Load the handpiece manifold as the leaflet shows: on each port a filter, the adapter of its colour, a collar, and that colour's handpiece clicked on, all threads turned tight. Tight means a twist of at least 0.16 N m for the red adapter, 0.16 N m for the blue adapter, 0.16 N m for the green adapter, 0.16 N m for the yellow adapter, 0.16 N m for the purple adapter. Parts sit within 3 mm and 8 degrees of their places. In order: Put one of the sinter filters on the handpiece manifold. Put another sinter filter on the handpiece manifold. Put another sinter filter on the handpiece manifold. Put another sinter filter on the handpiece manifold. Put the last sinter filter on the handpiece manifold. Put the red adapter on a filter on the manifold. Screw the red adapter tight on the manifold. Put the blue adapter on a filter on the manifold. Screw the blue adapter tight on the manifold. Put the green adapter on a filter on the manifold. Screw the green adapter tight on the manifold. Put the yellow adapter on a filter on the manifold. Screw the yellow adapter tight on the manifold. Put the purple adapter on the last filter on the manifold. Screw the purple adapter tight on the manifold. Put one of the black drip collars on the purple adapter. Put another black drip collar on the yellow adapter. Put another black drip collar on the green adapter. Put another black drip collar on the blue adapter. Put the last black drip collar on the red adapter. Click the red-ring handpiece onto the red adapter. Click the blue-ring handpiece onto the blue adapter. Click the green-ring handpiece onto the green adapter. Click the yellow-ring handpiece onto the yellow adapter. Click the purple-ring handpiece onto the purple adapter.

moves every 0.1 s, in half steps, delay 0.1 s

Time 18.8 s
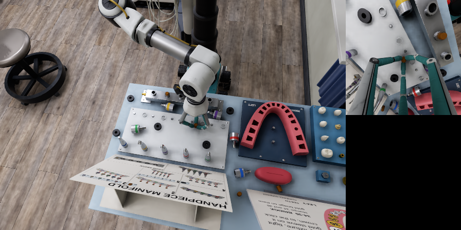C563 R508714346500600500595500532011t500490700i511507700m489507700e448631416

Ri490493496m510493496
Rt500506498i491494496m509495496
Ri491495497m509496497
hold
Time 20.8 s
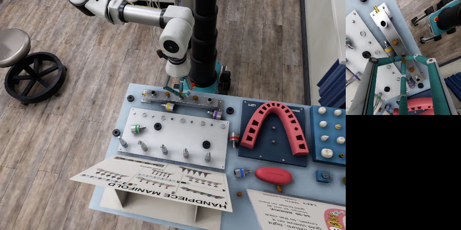C563 R494702376500600499595500532009t500490699i510506699m490506699e421630431

hold
hold
R502498502
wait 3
R502500502
R502504502t500505498i491495496m510496496
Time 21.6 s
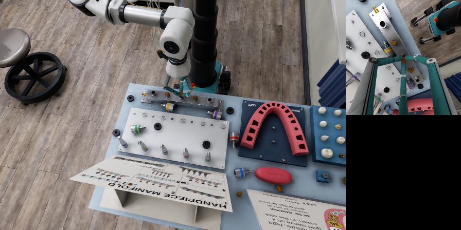C563 R495702377500600500595500532009t500490699i510506699m490506699e421630431

R502508502
R504512501
R504512501
R502512502
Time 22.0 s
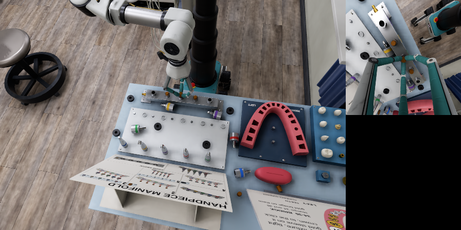C563 R495704377500600500595500532009t500490699i510505699m490506699e421631431

hold
hold
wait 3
Rt500502500i495498499m505498499
R502498502500498500500t500501500i500500501m500500501
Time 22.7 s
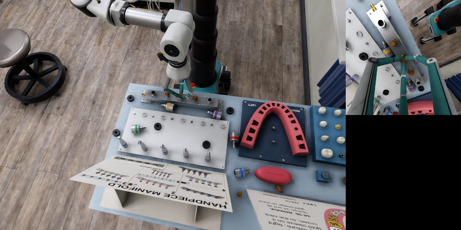C563 R495706377500600500595500532009t500490699i510505699m490506699e421632432

Rt500499500i501500500m499501500
Rt500498499i501501499m499501499
R502486502t500497500i502501499m498501499
R502472500500506500500t500497500i502501500
